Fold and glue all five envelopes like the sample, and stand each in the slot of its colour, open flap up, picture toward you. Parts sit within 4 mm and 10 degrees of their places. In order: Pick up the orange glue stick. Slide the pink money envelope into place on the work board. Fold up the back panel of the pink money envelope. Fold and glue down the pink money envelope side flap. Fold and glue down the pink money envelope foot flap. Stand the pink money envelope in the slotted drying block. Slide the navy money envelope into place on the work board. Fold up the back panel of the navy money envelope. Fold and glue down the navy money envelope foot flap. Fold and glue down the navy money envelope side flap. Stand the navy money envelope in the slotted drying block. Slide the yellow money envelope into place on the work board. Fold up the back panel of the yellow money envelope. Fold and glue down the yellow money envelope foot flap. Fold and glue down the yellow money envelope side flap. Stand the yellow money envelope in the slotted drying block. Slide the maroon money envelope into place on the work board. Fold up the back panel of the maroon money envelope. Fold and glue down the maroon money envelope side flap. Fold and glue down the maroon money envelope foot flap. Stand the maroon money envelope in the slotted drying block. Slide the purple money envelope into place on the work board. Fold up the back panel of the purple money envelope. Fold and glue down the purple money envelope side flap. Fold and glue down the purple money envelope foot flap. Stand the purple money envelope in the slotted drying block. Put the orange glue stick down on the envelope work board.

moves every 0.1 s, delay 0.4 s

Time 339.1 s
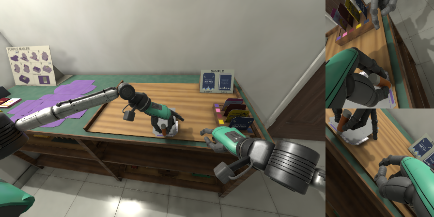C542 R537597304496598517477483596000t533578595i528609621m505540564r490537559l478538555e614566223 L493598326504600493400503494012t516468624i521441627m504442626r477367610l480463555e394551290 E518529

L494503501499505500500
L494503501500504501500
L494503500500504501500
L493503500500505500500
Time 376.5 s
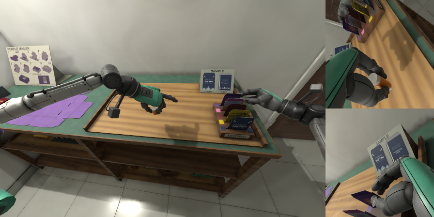C542 R584585358403514520520498598006t514531624i522551624m507551625r490543556l478542551e588579250 L484583340497593537400495505012t516468624i521441627m504442626r474363605l480463555e389542286 E518529

R491473501
hold
hold
hold
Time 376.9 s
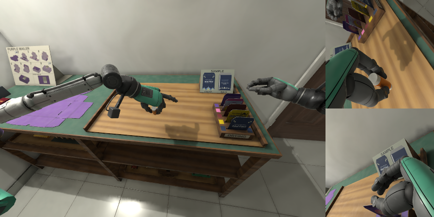C542 R588570358403515520520498598006t514531624i522551624m507551625r490543556l478542551e591575250 L484583340497593537400495505012t516468624i521441627m504442626r474363605l480463555e389542286 E518529

Ri500504500m500503500r500499502l500499501
Rt501500500i501505500m500507500r500500504l501497503
Rt501498500i501508501m500509500r500499504l500498505
Rt501492500i501510501m500512500r500497504
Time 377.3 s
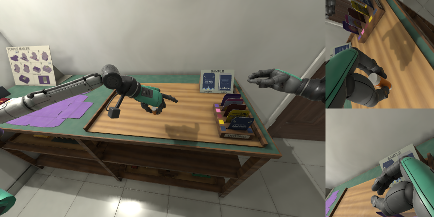C542 R586563358403515520520498598006t514531624i522551624m507551625r490543556l478542551e592575250 L484583340497593537400495505012t516468624i521441627m504442626r474363605l480463555e389542286 E518529

Rt501487500i501513501m500514500r500497504l500500502
Rt500483500i500516500m500517500r500499505l500500502
Rt500482500i500518500m500518500
Rt501485501i500516501m500514501r500500502
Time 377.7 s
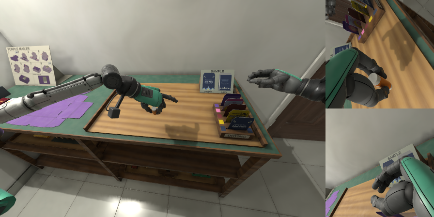C542 R586563358403514520520498598011t514530624i523556624m507557625r490543559l479539554e592575250 L484583340497593537400495505012t516468624i521441627m504442626r474363605l480463555e389542286 E518529

Rt500483500i500519500m500516500r500500501l501500502
Rt500482499i500517500m500518500
R499499499t500508500i500493499m500493499l501500502 L502498500499498500500
R495497496498500501500t500512500i500490500m500488500 L505494501494493499500
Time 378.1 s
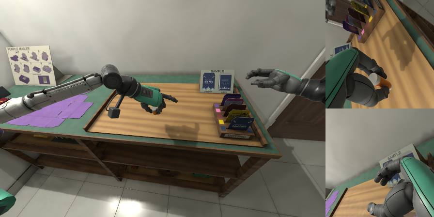C542 R585563358403514520520498598047t515513624i523574625m507576625r490540565l478539557e592575250 L484583340497593537400495505012t516468624i521441627m504442626r474363605l480463555e389542286 E518529

R492496494497501502500t500512500m500488500l500500501 L509490501489489498500
R491496493497501502500t500508500i500495500m500495500 L510489501487487498500
R491496493496501502500t500510500i500495500m500495500 L510490501486487498500
R491495494496501502500t500510500i500495500m500495500 L510490501487487497500e511496511
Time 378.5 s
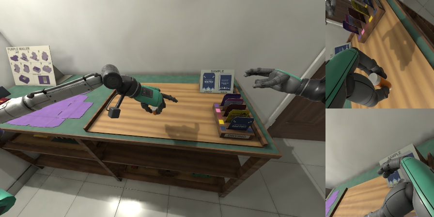C542 R585563358403514520520498598081t515496624i523591626m507592626r490540566l479539559e592575250 L484583340497593537400495504012t516468624i521441627m504442626r474363605l480463555e389542286 E518529

R491496494497501502500t500503500i500495500m500495500 L510489501487487497500
R491496493497501502500t500505499i500494499m500495499l500500499 L510489501487486498500
R491496493496501502500t500499500i500499500m500499500l500499500 L510490501487487498500
R491495493496501502500t500503500i500498500m500499500l500500501 L510490501487487498500
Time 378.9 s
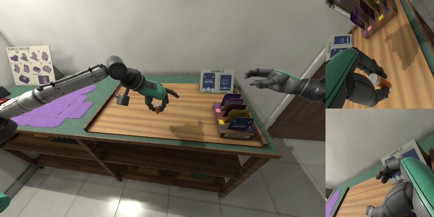C542 R582562355403513521521504598051t515513625i523578626m507578625r490540566l479539560e593578246 L488579340494598519401497487012t516468624i521441627m504442626r474363605l480463555e394542291 E518529

R491496493497501502500t500501500i500501500m500501500l500500501 L509490501487487498500
R491496493497500502500 L509490501487487498500
R492497492496500502500 L509490501487487497500
R493497492496501502500 L509491501487487497500
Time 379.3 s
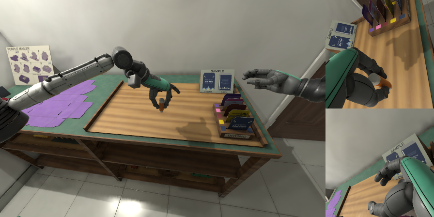C542 R578560353403511522523510597038t515519624i523572625m507572625r490540566l479539559e593581243 L492575340496600498405496469012t516468624i521441627m504442626r474363605l480463555e399541295 E518529

R493498493497501502500 L509491501487487498500
R493498493497501502500 L507492502487487498500
R493498493497501502500 L507493501487487498500
R493498492496501502500 L506495501487487498500
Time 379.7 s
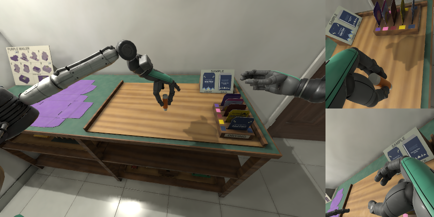C542 R574558350403510522523516596038t515520624i523573625m507573625r490540566l479539560e594582240 L496571340502598479413491452012t516468624i521441627m504442626r474363605l480463555e403541299 E518529

R494498492496501502500 L506496501487487497500
R494499492497501502500 L505497501487487497500
R494500492497500502500 L504498501487486498500
R495499492496500502500 L504498501487487498500e501498501
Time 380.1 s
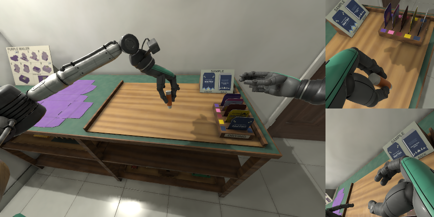C542 R572558347403508524525521595038t515520624i523573625m507573625r490540566l479539560e594584236 L500567340511591461423483439012t516468624i521441627m504442626r474363605l480463555e406540301 E518529

R495499492496501502500 L504498502487487498500
R495500492497501502500 L504498501487487498500
R495500492497501502500 L504499500487487497500
R495500492496501502500 L504499501487487497500
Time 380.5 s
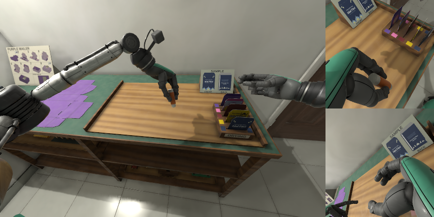C542 R569557344403507525525527593038t515520624i523573625m507573625r490540566l479539560e595585233 L503566340523582448435473429012t516468624i521441627m504442626r474363605l480463555e408541301 E518529

R496500491496501502500 L504498501486487498500
R496500491496500502500 L504498500486487498500
R496501492497500502500 L504499500487487498500
R495501492497501502500 L504499500487487498500
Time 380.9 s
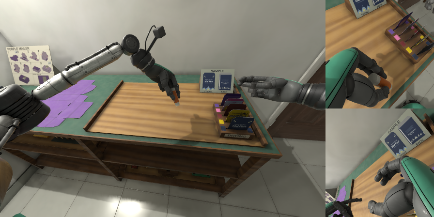C542 R567557341404505526526532591038t515520624i523573625m507573625r490540566l479539560e596586230 L505565340537570438448461424012t516468624i521441627m504442626r474363605l480463555e408541302 E518529

R495500492497501502500 L504498499487487497500
R495500492496501502500 L504498499487487497500
R496500492496501502500 L504499499487487498500
R495501492496501502500 L505499500487487498500
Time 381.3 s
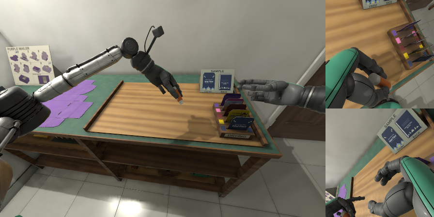C542 R565557337404504526526538589038t515520624i523573625m507573625r490540566l479539560e597587227 L508563340552555435461447425012t516468624i521441627m504442626r474363605l480463555e407542301 E518529

R494501492497501502500 L505498500487487498500
R493500492497501502500 L504498499487487498500e495498497
R492500492496501502500 L504498498487486497500e494497496
R491501493496500502500 L504498499487486497500
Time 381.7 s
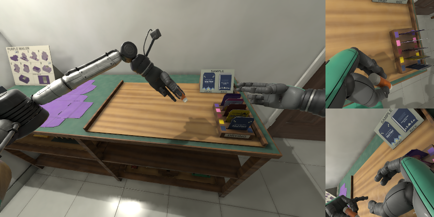C542 R563557334404503528526544586038t515520624i523573625m507573625r490540566l479539560e598587224 L510562340566540437473434430012t516468624i521441627m504442626r474363605l480463555e406543300 E518529

R490501494497500501500 L504498499487487498500
R490501497498501501500 L504499499486487498500
R489500499498501501500 L505499498486487498500
R488500501 L505498498487487497500
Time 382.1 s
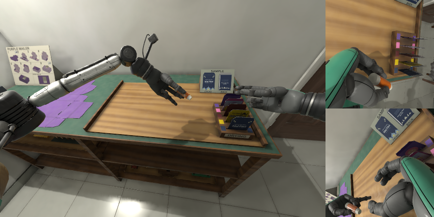C542 R560558331405501530527549583038t515520624i523573625m507573625r490540566l479539560e598588221 L512561340579526445484422440012t516468624i521441627m504442626r474363605l480463555e404543299 E518529

R487499502 L506498498487487497500
R488499503 L508498497487487498500
R489499503 L516498495488489498500
R489500503 L532498492492492498500
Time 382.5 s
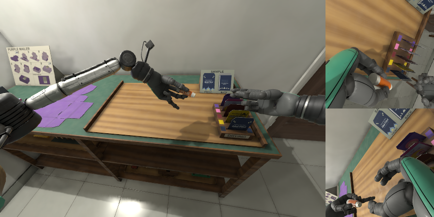C542 R556559330405501531526553581038t515520624i523573625m507573625r490540566l479539560e597589220 L515561340589513457491411455012t516468624i521441627m504442626r474363605l480463555e402544298 E518529

R490500503 L539499490496495499500
L526499493498498500500
R498499500
L499500500
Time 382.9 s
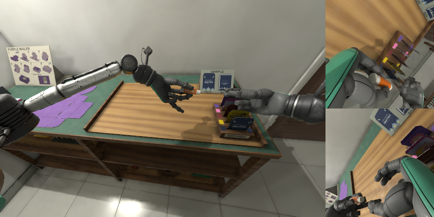C542 R551559331405501531526553581038t515520624i523573625m507573625r490540566l479539560e596589222 L519559340596503473495405471012t516468624i521441627m504442626r474363605l480463555e402544297 E518529

hold
R500500500
hold
R501500500
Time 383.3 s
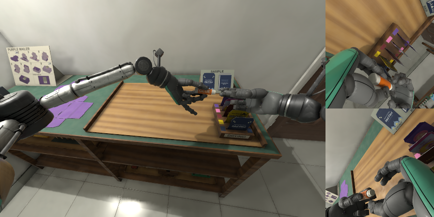C542 R548559332405501531526553581038t515520624i523573625m507573625r490540566l479539560e595589223 L530559337597501477495403475012t516468624i521441627m504442626r474363605l480463555e408544301 E518529

R501500500
L500499500
hold
hold
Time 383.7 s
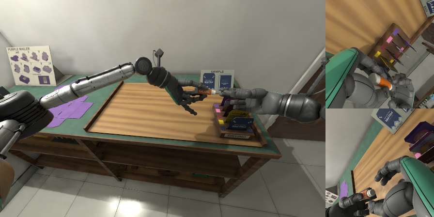C542 R548559332405501531526553581038t515520624i523573625m507573625r490540566l479539560e595589223 L530559337597501477495403475012t516468624i521441627m504442626r474363605l480463555e408544301 E518529

R490503504501500502500
R480506508501501503500
R477505509
R481501507
R487499504
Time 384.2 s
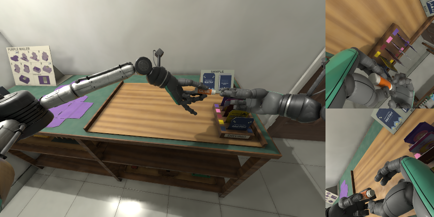C542 R549559332405501531526553581038t515520624i523573625m507573625r490540566l479539560e595589223 L530559337597501477495403475012t516468624i521441627m504442626r474363605l480463555e408544301 E518529

R492499502
R495499501
hold
hold
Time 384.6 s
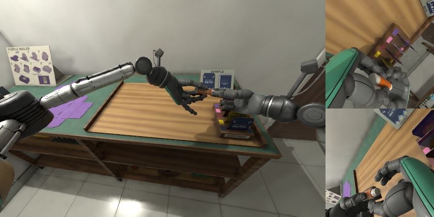C542 R540561335405498531526553581038t515520624i523573625m507573625r490540566l479539560e591592226 L530559337597501477495403475012t516468624i521441627m504442626r474363605l480463555e408544301 E518529

hold
hold
hold
R500499499
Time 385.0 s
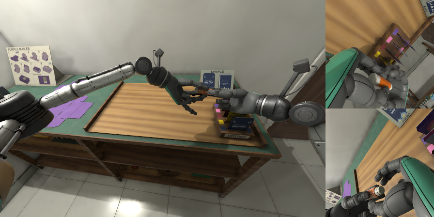C542 R538560336405498532526553581038t515520624i523573625m507573625r490540566l479539560e590592228 L530559337597501477495403475012t516468624i521441627m504442626r474363605l480463555e408544301 E518529

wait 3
Rt500505500i500496500m500496500
hold
Ri500496500m500496500
Rt500504500i500496500m500496500
Rt500504500i500496500m500496500
Rt500504500i500496500m500496500
Rt500504500i500496500m500495500
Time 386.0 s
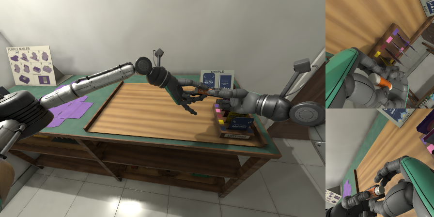C542 R538560336405498532526553581031t515524624i523570625m507570625r490540566l479539560e590592227 L530559337597501477495403475012t516468624i521441627m504442626r474363605l480463555e408544301 E518529

Rt500504500i500496500m500495500
Rt500504500i500496500m500494500
Rt500499500i500496500m500493499
Ri500496500m500492499
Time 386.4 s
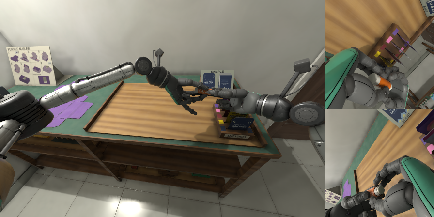C542 R538560336405498532526553581023t515529624i523565625m507567625r490540566l479539560e590592227 L530559337597501477495403475012t516468624i521441627m504442626r474363605l480463555e408544301 E518529

Ri500495500m499491498
Ri500495500
Ri500495500m499491498 Li499506498
Ri500500499
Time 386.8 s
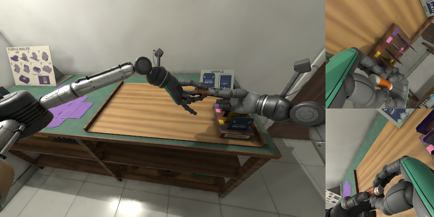C542 R538560336405498532526553581020t515529625i523561625m507565627r490540566l479539560e590592227 L530559337597501477495403475012t515469624i521442627m504443626r474363605l480463555e408544301 E518529

Ri500501500m500493499
Rm500492499
hold
Rm500491498
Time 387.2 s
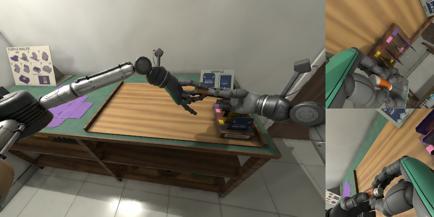C542 R538561336405498532526553581017t515527625i524557626m506561627r490540566l479539560e590592227 L530559337597501477495403475012t515470624i521443626m504443626r474363605l480463555e408544301 E518529

Rt500507499i499497499m500494497l500500499
Rt500512497i499494498m500492495r500500498l500500498
Rt501517495i499492497m499490494r500500497l501500497
hold
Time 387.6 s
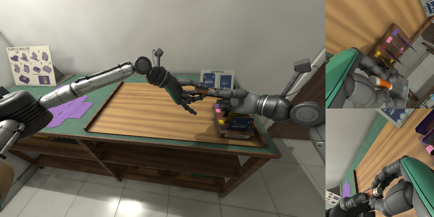C542 R539561336405498532526553580017t515527625i524558626m506559628r490540566l479539560e590592227 L530559337597501477495403475012t515470624i520443626m504443625r474363605l480463555e408544301 E518529

Ri498492497r500500497l501501497
Ri498491497m500495498r500500497
Rl501500498
Rr500500497l500500498
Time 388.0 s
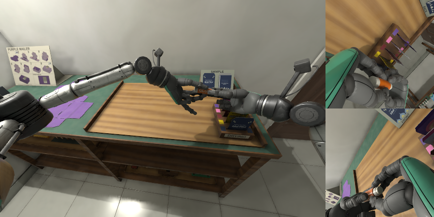C542 R538560336405498532526553581012t515530624i524557626m506555625r490540563l479539558e590592227 L530559337597501477495403475012t514470624i520442626m504443625r474363605l480463555e408544301 E518529

Lt501494498i500503499m500502499
Ri498490496m500495498r500501497l500500498 Lt501500500i500501500m500501500
Lt500501500i500499500m500499500
Rl500501498 Lt500501500i500498500m500498500l499500501
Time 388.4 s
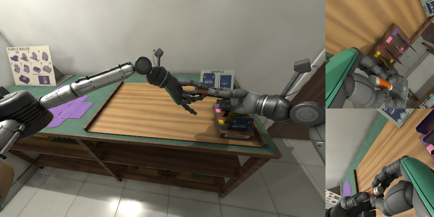C542 R538560336405498532526553581011t515530624i524558626m506555625r491540560l479539555e590592227 L530559337597501477495403475012t514470624i520442626m504443625r474363605l480463555e408544301 E518529

Rt502515496r499501499 Lt500501500i500497500m500497500l499499501
Lt500502500i500496500m500496500r501502501l499500504
Lt501509500i500485499m500488500r507513510l500498530
Rt503515496m500496499r500501499l500501499 Lt501515500i500482498m500488500r510515511l498486544
Lt501511500i500488499m500487500r510520512l497473544
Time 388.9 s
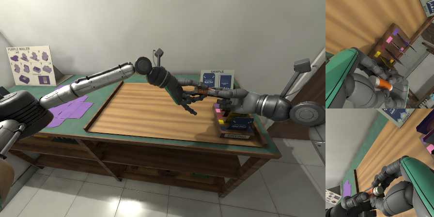C542 R538560336405498532526553581011t515530624i525557625m506555625r491541557l479540553e590592227 L530559337597501477495403475016t514473624i521441626m504442625r474363605l479463555e408544301 E518529

Lt500504500i500496500m500493500r507517508l495469526
Lt500497500m500497500r504513505l497480510
Lt500495500i500502500r502507503l497485503
L497499500r501504501l498490501
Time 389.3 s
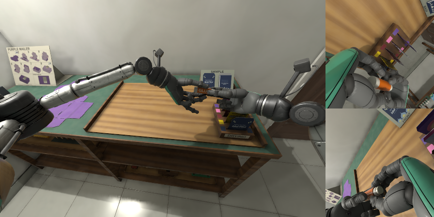C542 R538560336405498532526553581012t515530624i525557625m506555625r490542557l478541552e590592227 L530559337597501477495403475035t515480625i521429626m504432625r480373613l479463583e408544301 E518529

L493499501e494496497
L484500504
L473499507l500499500
Ri497490496r500501500 L462500509l500499500
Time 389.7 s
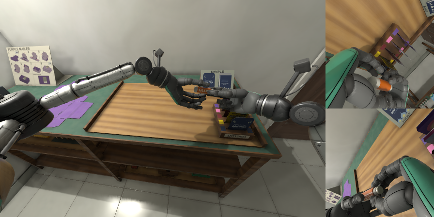C542 R538560336405498532526553581012t515530624i525557625m507556626r490542556l478542551e590592227 L530559337597501477495403475043t515483625i521425626m504426625r487391621l474431609e408544301 E518529

L455499510
L462499509r500502500
L481499504r500503500
Lr500504500
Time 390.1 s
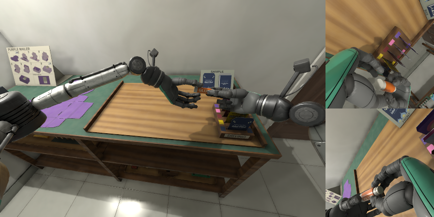C542 R538560336405498532526553581012t515530624i525557625m507556626r490542556l478542551e590592227 L523559339597501477495403475040t515481624i521426625m504426625r488393621l473424609e404544299 E518529

Lr500504500
Rt504515496i497489496 Lr500504500
Lr500504500
Lr500504500 B500501501
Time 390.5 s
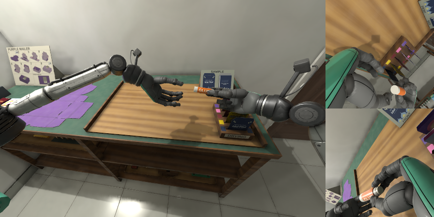C542 R538560336405498532526553581012t515530624i524557625m507555626r490543556l478542551e590592228 L509559342597501477495403475040t515481624i521426625m504426625r488395621l473423609e396543293 E518529

Rm500497499 Lr500505500 B499507510
Lr500505500 B498516523
Lr500505500 B497521531
Lr500504500 B498517525
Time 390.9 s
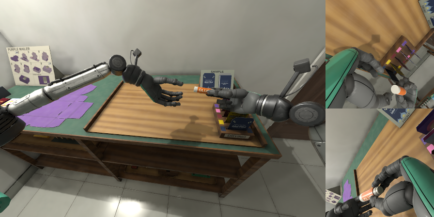C542 R538560336405498532526553581012t516530624i524558625m507555626r490543556l478542551e590592227 L509559342597501477495403475040t515481624i521426625m504426625r488400621l473423609e396543293 E518529

Lr500504500
Rt501515495 Lr500504500
Lr500505500
L502499500r500505500
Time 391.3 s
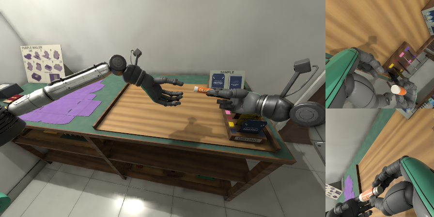C542 R538560336405498532526553581012t517530624i523558626m507555626r490543556l478542551e590592227 L509559342597502477495403475040t515481625i521426625m504426625r488406621l473423609e396543293 E518529

Lr500505500
Lr500505500
Lr500504500
Lr500504500
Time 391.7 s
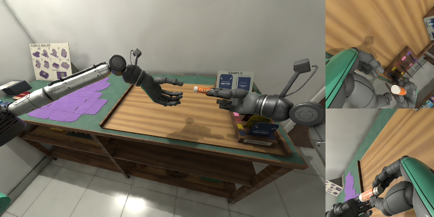C542 R538560336405498532526553581012t516530624i523558626m507555626r490543556l478542551e589592228 L509559342597502477496403475040t515481625i521426625m504426625r488411621l473423609e395543293 E518529

Lr500504500
Lr500505500
L498499500r500505500
R497498502501498494500 L487498499r500504500
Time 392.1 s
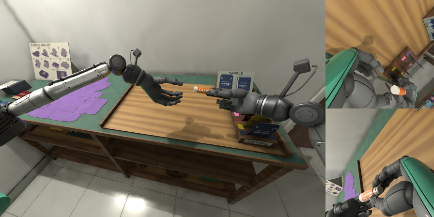C542 R538560336405498532526553581012t516530624i523558626m507555626r490543556l478542551e590592227 L509559342597501477495403475040t515481625i521426625m504426625r488417621l473423609e396543293 E518529

R493495505501496487500 L472496499
R490493506502494483500 L462495499
R489494506502494482500 L459495499
R490495507502494482500 L460495499
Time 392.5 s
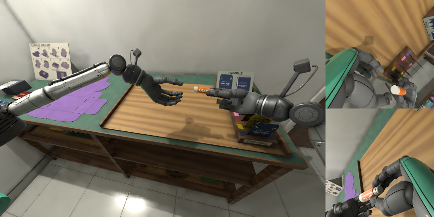C542 R538560336405498532526553581012t516530624i523558626m507555626r490543556l478542551e590592227 L509559342597501477495403475040t515481625i521426625m504426625r488422621l473423609e396543293 E518529

R490494507502494482500 L461495499
R490493507502494482500 L461495499
R490493506502494482500 L460495498
R489494506502494482500 L460495498
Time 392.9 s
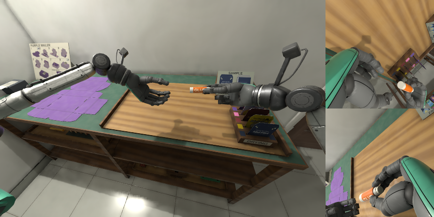C542 R534559338405518525530545584012t516530624i523558626m507555626r490543556l478542551e593586236 L495557342597501477495403475040t515481625i521426625m504426625r488425621l473423609e388541285 E518529

R489494506502494482500 L461495499
R489494507502495482500 L461495499
R489494507502495482500 L462495499
R489494507502494482500 L474496499
